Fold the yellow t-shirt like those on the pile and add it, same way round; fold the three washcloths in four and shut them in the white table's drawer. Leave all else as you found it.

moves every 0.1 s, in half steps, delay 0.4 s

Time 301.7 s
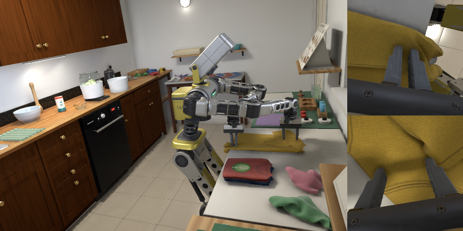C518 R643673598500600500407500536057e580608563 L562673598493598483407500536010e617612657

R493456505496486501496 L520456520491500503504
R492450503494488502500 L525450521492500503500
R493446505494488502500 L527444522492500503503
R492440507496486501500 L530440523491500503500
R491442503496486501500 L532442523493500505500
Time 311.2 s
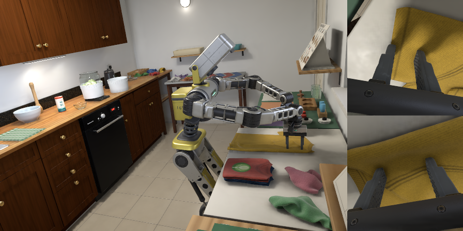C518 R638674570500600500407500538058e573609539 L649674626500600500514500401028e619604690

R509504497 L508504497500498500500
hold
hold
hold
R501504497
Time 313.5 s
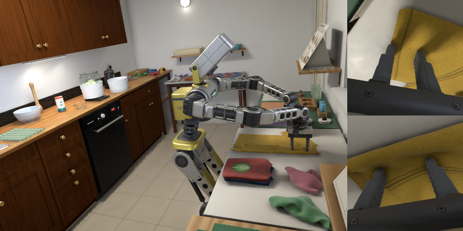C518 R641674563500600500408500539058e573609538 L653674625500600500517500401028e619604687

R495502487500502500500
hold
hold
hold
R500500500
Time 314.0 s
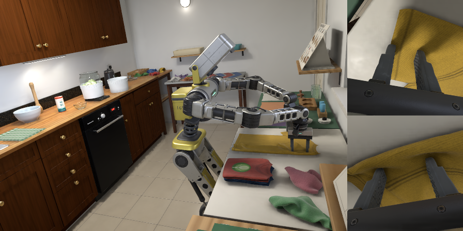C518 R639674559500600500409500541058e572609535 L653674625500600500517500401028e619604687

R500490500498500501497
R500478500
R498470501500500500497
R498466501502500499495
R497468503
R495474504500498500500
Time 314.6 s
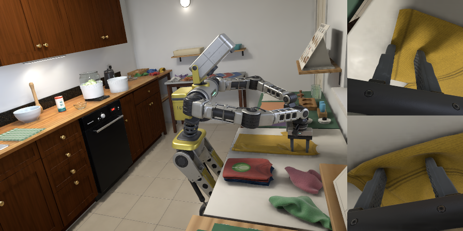C518 R638673558500600500409500542055e571608534 L653674625500600500517500401028e619604687

R494482502498494501500
R493486505500488500496
R487490511501482502500
R482490515501478502500
R478490521500476500500
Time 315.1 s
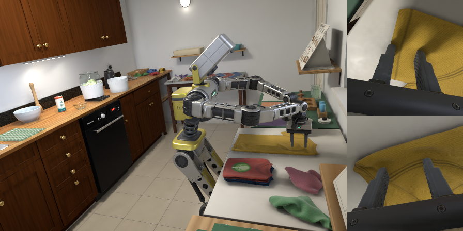C518 R637665559500600500409500541050e571604532 L653674625500600500517500401028e619604687

R471488526500476500495
R466488534500474500500
R460490542501472502500
R452490549501470502500
R448490555500470500494
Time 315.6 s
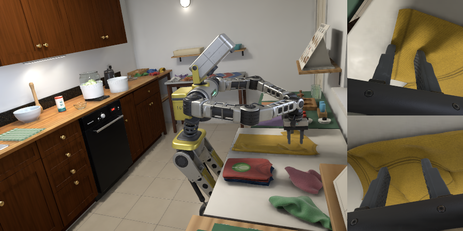C518 R633661562500600500403500525046e569603529 L653674625500600500517500401028e619604687

R445492560500468500500
R442494564499468503497
R442496568499466503500
R442496568501466502500
R447498564501466502500
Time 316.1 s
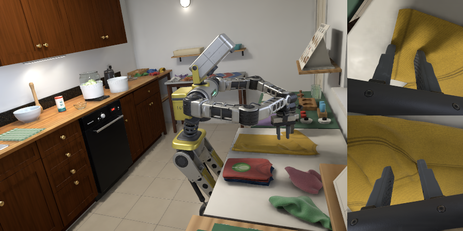C518 R623658573500600500400500501035e568602526 L653674625500600500517500401028e619604687

R452500562501466502496
R456502561501466502500
R460504559500466500500
R464508558500468500500
R467510555501470502500
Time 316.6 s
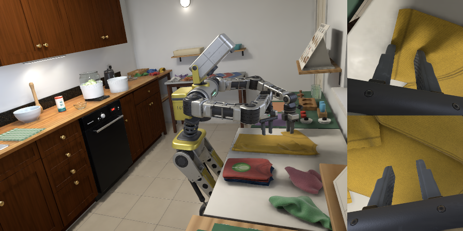C518 R606657592500600499406500467032e570602530 L653674625500600500517500401028e619604687

R469512554503472501500
R471514553502472499497
R474514550500474500497
R477516547500476500500
R480516544500478500500
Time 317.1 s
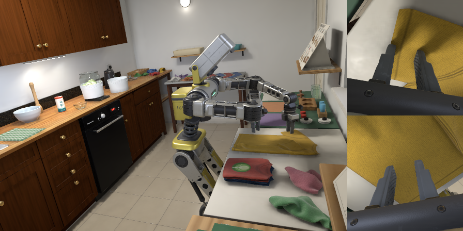C518 R595658608500600499420499440028e575603540 L653674625500600500517500401028e619604687

R482516543501478502500
R483514540501480502500
R485514535500482500500
R486514533500484500500
R488514530502486499500
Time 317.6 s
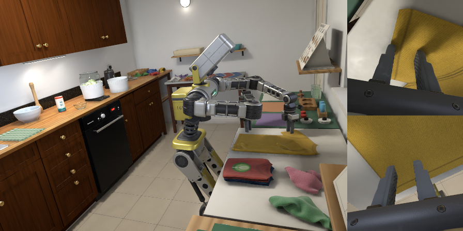C518 R589662621500600499435499424025e579605551 L653674625500600500517500401028e619604687

R489512528502486499500
R490512525500486500500
R492512524500488500500
R492510524500490500500
R495506515
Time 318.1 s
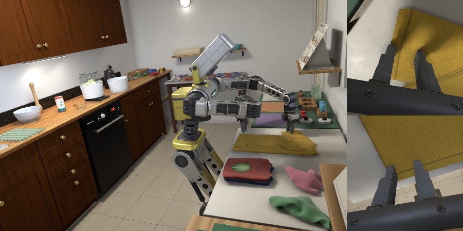C518 R584666632500600500451499413025e580607560 L653674625500600500517500401028e619604687

R499502504500498500500
hold
hold
hold
R502512499
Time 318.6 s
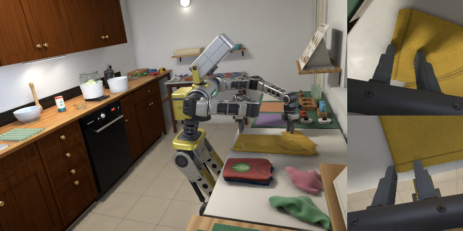C518 R582668638500600499460499408025e580608566 L653674625500600500517500401028e619604687

R502522499
R504526499
R504524499502500499500
R502516499
hold
R500500500500500500497
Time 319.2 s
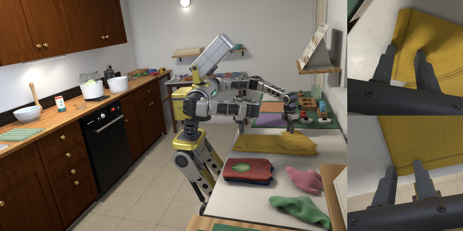C518 R582671638500600499460499408025e580609566 L653674625500600500517500401028e619604687

hold
hold
hold
hold
R502502499 L501508502
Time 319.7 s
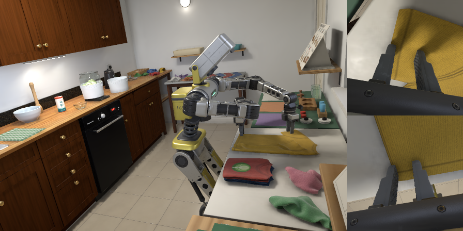C518 R582674638500600500460500408022e580611566 L653674625500600500517500401028e619604687

R502504499501500502503
R500508500
R500508500
R500508500500500500497
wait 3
R501508502500500500500
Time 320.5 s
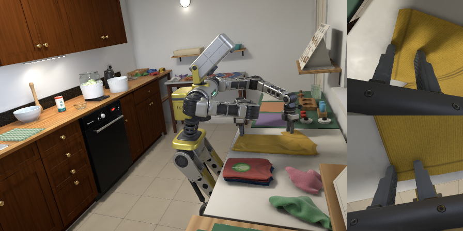C518 R582674638500600500460500408025e580611566 L653674625500600500517500401028e619604687

hold
hold
R500508500500500500496 L500510500500500500495
L501508497
R499506498500500500496 L501508497500500500496
R499506496 L502510495
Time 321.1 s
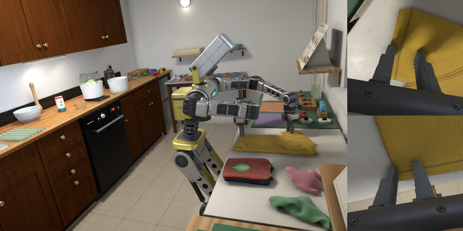C518 R582674638500600500460500408023e580611566 L653674625501600500517500401028e619604687

R500506494502500499496 L502508493500500500495
R500506494
R498506494500500500497 L500508494498500501495
R498506494 L500508494
R498506494499500503497 L500508494500500500497
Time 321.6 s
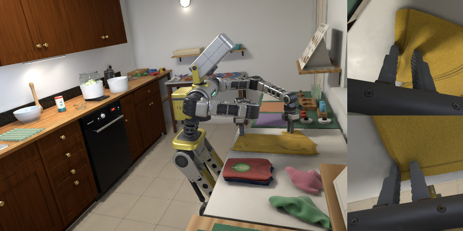C518 R582674637500600500460500408015e580611566 L653674624501600500517500401019e619604686

R498508494 L500508494
R498508494 L501508496
L501508496
L501508496
R501508496
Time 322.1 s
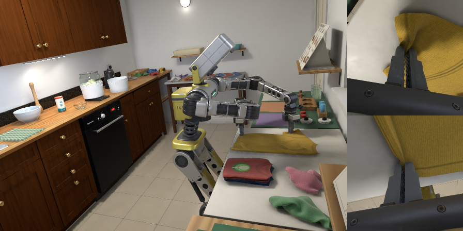C518 R582674636500600500460500408003e580611564 L654674623501600500517500401005e620604685

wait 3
R499506496
hold
R501508497 L499506498
hold
hold
L500508500
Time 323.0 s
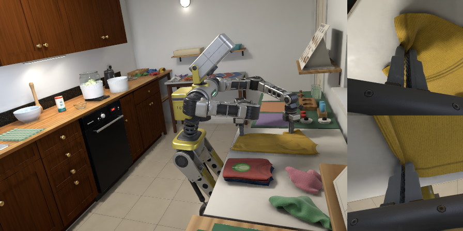C518 R582674636500600500460500408003e580611564 L654674622501600500517500401005e620604684

hold
hold
L500506500
hold
hold
hold
L500508500
hold
hold
L500506500
hold
hold
L500508500
hold
hold
L500506500
hold
hold
L500508500
hold
L500506500
hold
hold
L500508500
hold
hold
L500506500
hold
hold
L500508500
hold
hold
L500506500
hold
L500508500
hold
hold
L500506500
hold
L500508500
hold
hold
L500506500
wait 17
L499504498501504502500
R501506496 L499502498501508502500
L499500498500508500500
R499504496499500498500 L499498496500508500500
L498496494498510501500
R499504496 L498492494499512503495
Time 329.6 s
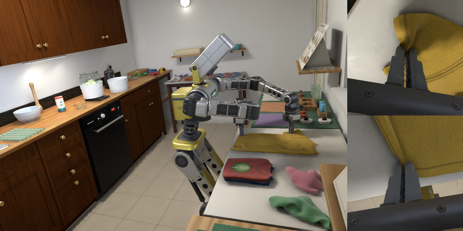C518 R582674636499600500460500408003e580611564 L654674622500600500515500401004e620605684

R499502496 L496490495501512502500
R499500496 L497488492500512500500
R498498494 L497488491500514500500
R498496494 L496486489500514500500
R501496496500502500500 L495484487500514500500
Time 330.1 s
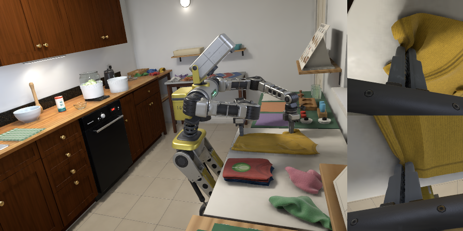C518 R581674635500600500460500408003e580611563 L653673621499600500506500400003e620604683

R499494496 L493480486503516501500
R497492492502500499500 L491476480504518501500
R497490491504500499500 L491470476504518499500
R496488489504500499500 L490468472502518499500e504478475
R494488489504500499500 L486468469504518501500
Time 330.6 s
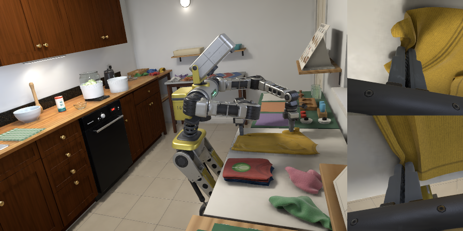C518 R581673634500600500460500408003e580610562 L652669618500600500493500400003e620603682

R496488489507500495500 L486468469508518497500
R495490487511500494500 L486472467509520497500
R495490487513500495500 L488472466513520495500
R496490489515500495500 L488472468517518494500
R494492489519500493500 L486476469519518493500
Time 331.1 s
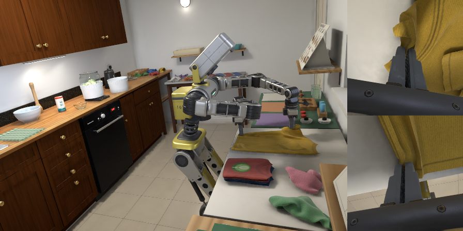C518 R580670631502600503460504409003e579609558 L649661610500600504476504403003e621598675

R494494489519500493500 L486482469519518493500
R496496489518500491500 L486490469518518491500
R497498491520500491500 L490496472519518489500
R497502492524500491500 L490508474523518487500
R499504492524500491500 L489516474523518487500
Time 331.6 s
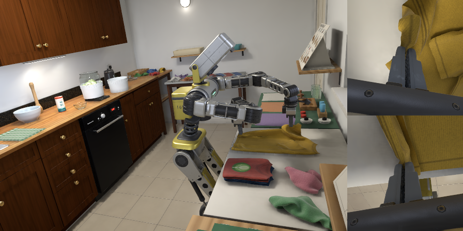C518 R578668628508598518461519410003e577609547 L645653602508598518460519410003e620593662

R497504492524500489500 L489522474522518485500
R496504495524500489500 L490522478522516485500
R498506494522500490500 L490522478520516486500
R498506494520500491500 L492522477517516488500
R498506494519500493500 L491520480515514488500
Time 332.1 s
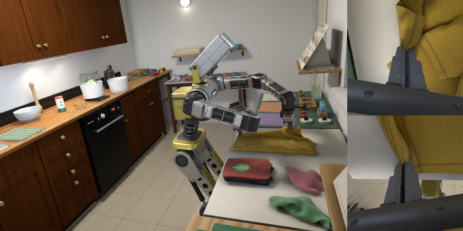C518 R578668625517591537463541417003e570613534 L642655594523591534450541424003e616592647

R498504494517500494500 L491518482512512487500e478506463
R499504496515498495500 L493518481512512487500
R499504496515500495500 L494518483511512490500
R501504496512500493500 L493518486510510492500
R499504496511500494500 L493516488507510491500
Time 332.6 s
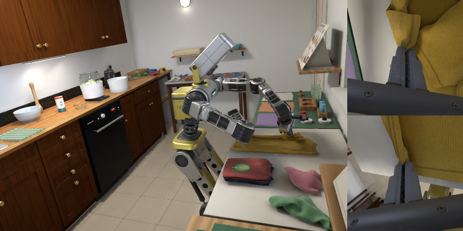C518 R577669624524581554467559426003e560620523 L639661588539581544446559440003e610596634

R499504496511500496500 L495514487507510491500
R499504496509500497500 L495514487508508493500
R499504496509500497500 L494514489508508493500
R499504498509500497500 L497512491506508493500
R499504498508500497500 L497512491506506493500
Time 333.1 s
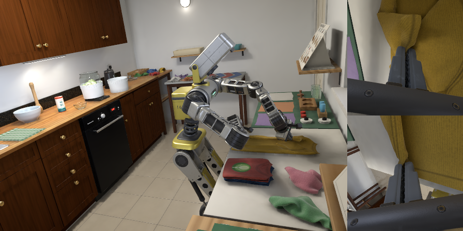C518 R577670623528572564472569434003e551624517 L637665584551572547447569451003e604599626

R499504496508500497500 L497510491506506493500
L495506493
L499502498
hold
hold
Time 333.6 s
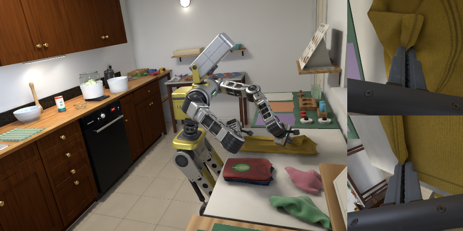C518 R576671622530566569474575439003e545626514 L636668582558566548449575458003e599603622

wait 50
R497500492 L495502493496500506500
R495500485 L491502488491500512500
R495500485 L491500488490500512500
R496500489498500501507 L495500491490500512510
R498500494491500503500 L498500494487500516506
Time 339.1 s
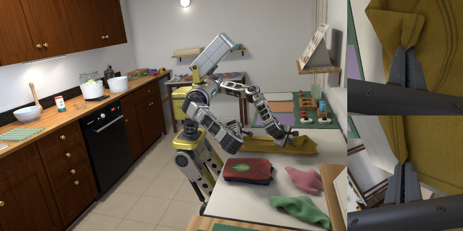C518 R576671622531564570474576441003e544627513 L636669581560565547449576460003e598604621

R499500498479500508517 L499498496485500518506
R501498502473500512500 L500498500483500519500
R500500500471500513505 L500500500484500521504
R500500500469500514500 L501500502484500521500
R500502500467500514500 L500500500482500521503
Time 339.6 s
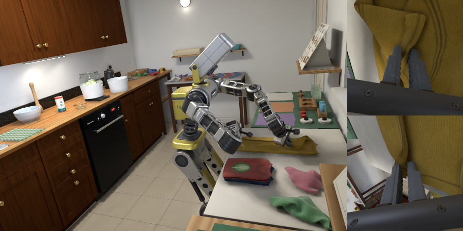C518 R575671619530567568473574439009e543625512 L634669578551576540440565453008e601603623

R500502500467500514500 L500502500480500522500e524494530
R499502498467500514505 L499504498483500523500
R499502496467500514500 L499506498483500523500
R499502496469500514500 L497506499482500521503
R499502496470500511500 L497506497482500520500
